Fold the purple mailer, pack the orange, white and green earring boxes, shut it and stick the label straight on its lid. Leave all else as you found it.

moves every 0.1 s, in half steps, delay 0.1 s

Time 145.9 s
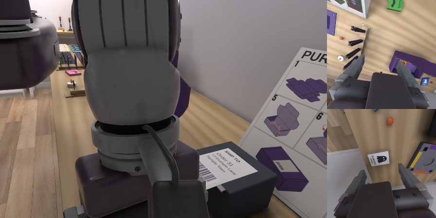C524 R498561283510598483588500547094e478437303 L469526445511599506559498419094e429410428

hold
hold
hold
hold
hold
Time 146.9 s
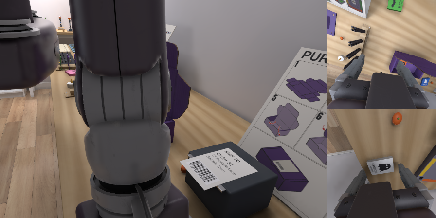C524 R497575282509598482589500546094e478450302 L469526446511599506559498419094e429410428

R499518497
R498506499
hold
hold
hold
R499498502500500500497
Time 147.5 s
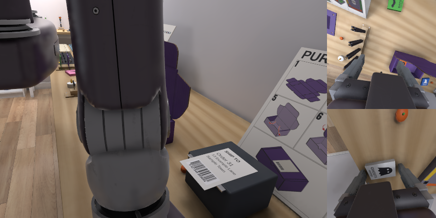C524 R497579281509598481589500546094e479455302 L469526446511599506559498419094e429410428

hold
R497498501500500500497
hold
R498498499500500500497
hold
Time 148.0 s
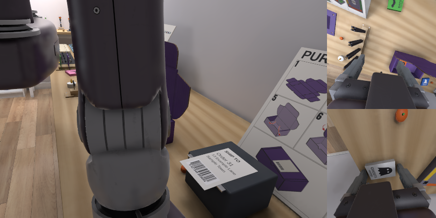C524 R497579281509598481589500546088e479455302 L469526446511599506559498419094e429410428

R499498502500500500497
R499498502
R497498501500500500497
hold
R498498499500500500497
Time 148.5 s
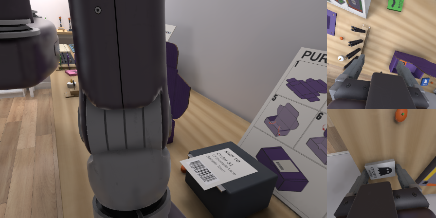C524 R497579281509598481589500546079e479455301 L469526446511599506559498419094e429410428

hold
R499500502500500500497
hold
hold
hold
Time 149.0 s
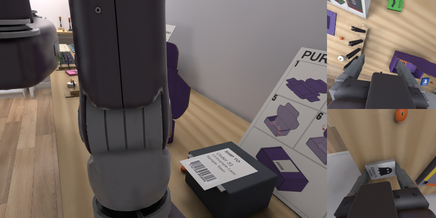C524 R497579281509598481589500546075e479455301 L469526446511599506559498419094e429410428

R497484503
R495468507
R495448511
R494434519
R495424541
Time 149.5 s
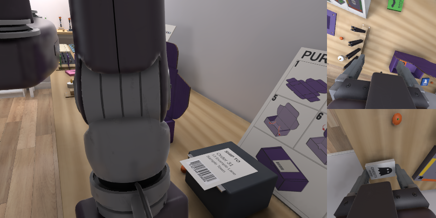C524 R496571283509598481589500546075e478449303 L469526446511599506559498419094e429410428

R498426565
R501444588500498500500
R505464603
R506476610
R505480612
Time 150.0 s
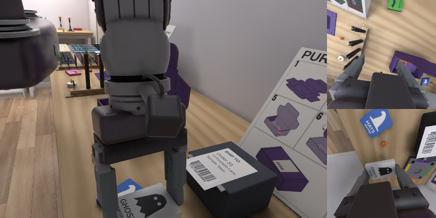C524 R496557303510598481589500546075e477433317 L469526446511599506559498419094e429410428

R505484612502498501500
R504488611 L503500503
R502492615502498501500 L535512520501500498500
R500494614 L570526540503500497500
R502496615502498501500 L589534550503498497500
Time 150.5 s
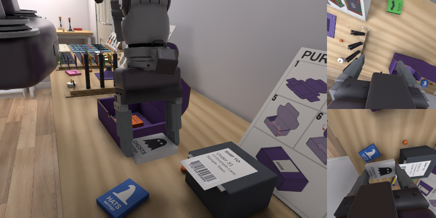C524 R497553332510598481588501547075e481429339 L473528448512599506559498419094e431412429

R502496615503496499500 L591536551504498495500
R496498614 L589540550
R488500613 L585544546504500495500
R478504610502498501500 L581554540504500495500
R471508612 L579562535504500495500
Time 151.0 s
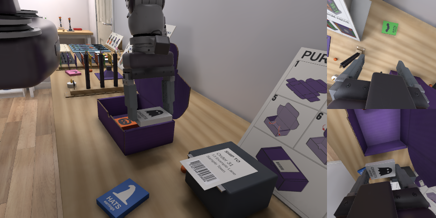C524 R496553359510598481587500549075e480429362 L494537461513599509560499420094e449425438

R463510608 L576570531504498495500
R463518599502498501500 L575574529
R474548563 L573574528502500495500
R488578523 L568568524502500495500
R497592501 L544544515
